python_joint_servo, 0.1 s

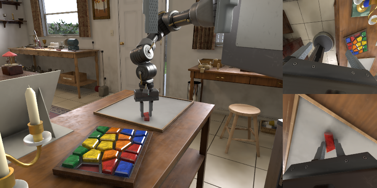R joints 81 71 -122 119 -54 -21 -138, 323 -450 34, 0 0 -100, 100 0 0, 29. L joints 147 19 -124 125 -49 37 -137, 400 148 418, 0 0 -100, 49 -87 0, 110. Torso joints 786. Base. Camera 506 419 406, -17 -94 -29, -98 18 0
right.servo_j([1.413, 1.245, -2.125, 2.073, -0.949, -0.362, -2.415])
right.gripper.move(0.029)
left.servo_j([2.574, 0.328, -2.165, 2.185, -0.852, 0.652, -2.389])
left.gripper.move(0.110)
torso.move(0.786)
base.move(0.000, 0.000, 0.000)

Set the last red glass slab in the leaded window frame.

right.servo_j([1.420, 1.252, -2.121, 2.081, -0.957, -0.361, -2.412])
right.gripper.move(0.000)
